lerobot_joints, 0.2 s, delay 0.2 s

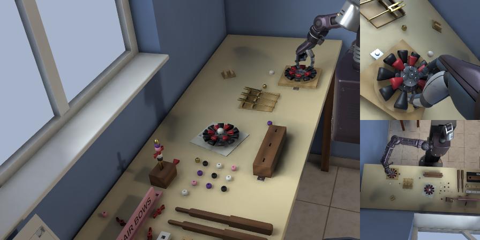R joints 55 102 -79 77 119 -46 -37, 317 -592 60, -18 -1 -98, 98 3 -18, 26, tips 13 15 105, 13 70 106, 5 37 62, -8 34 55, -18 33 50. Torso joints 626. Base. Camera -8 1183 1021, 40 -73 -55, -91 -40 -13
{"j1.pos": 54.9, "j2.pos": 101.6, "j3.pos": -78.8, "j4.pos": 77.2, "j5.pos": 119.2, "j6.pos": -46.2, "j7.pos": -37.3, "grip.pos": 32, "thumb_x.pos": 12.7, "thumb_y.pos": 14.6, "thumb_z.pos": 104.7, "index_x.pos": 13.1, "index_y.pos": 69.9, "index_z.pos": 106.5, "middle_x.pos": 5.1, "middle_y.pos": 36.9, "middle_z.pos": 61.9, "ring_x.pos": -8.3, "ring_y.pos": 33.9, "ring_z.pos": 55.5, "little_x.pos": -18.0, "little_y.pos": 33.2, "little_z.pos": 49.9, "t1.pos": 626.5, "forward.pos": 0.0, "left.pos": 0.0, "turn_left.pos": 0.0}

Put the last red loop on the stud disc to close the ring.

{"j1.pos": 51.0, "j2.pos": 103.1, "j3.pos": -69.4, "j4.pos": 96.8, "j5.pos": 100.9, "j6.pos": -44.3, "j7.pos": -9.6, "grip.pos": 30, "thumb_x.pos": 12.9, "thumb_y.pos": 15.0, "thumb_z.pos": 104.7, "index_x.pos": 12.4, "index_y.pos": 64.9, "index_z.pos": 105.5, "middle_x.pos": 5.0, "middle_y.pos": 36.9, "middle_z.pos": 62.0, "ring_x.pos": -8.3, "ring_y.pos": 33.9, "ring_z.pos": 55.1, "little_x.pos": -17.7, "little_y.pos": 33.2, "little_z.pos": 49.5, "t1.pos": 627.0, "forward.pos": 0.1, "left.pos": 0.0, "turn_left.pos": 0.0}
